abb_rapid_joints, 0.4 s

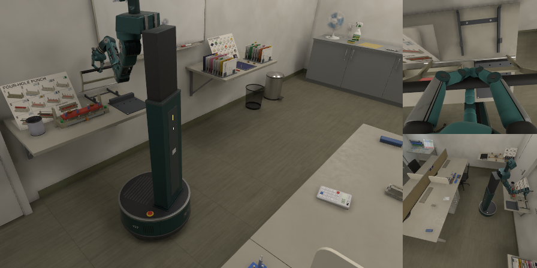R joints 35 38 102 42 -104 130, 547 -235 264, 24 -10 -97, -81 -57 -14, 0, tips 0 -7 151, 5 3 152, -6 3 152. Torso joints 675. Base. Camera -908 1329 950, 32 -79 -52, -92 -39 2
MoveAbsJ [35.4,38.4,101.8,41.5,-103.7,129.7], vmax, fine, tool0;
g_MoveTo 0.0;
Set_thumb [0.0,-6.6,151.4];
Set_index [4.7,2.7,152.2];
Set_middle [-6.0,3.5,152.4];
Set_torso [674.7];
Set_base [0.0,0.0,0.0];

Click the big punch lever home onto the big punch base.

MoveAbsJ [23.2,36.2,109.8,34.4,-106.2,140.5], vmax, fine, tool0;
g_MoveTo 36.5;
Set_thumb [0.0,15.4,136.4];
Set_index [-28.8,-16.3,120.7];
Set_middle [25.9,-14.9,123.6];
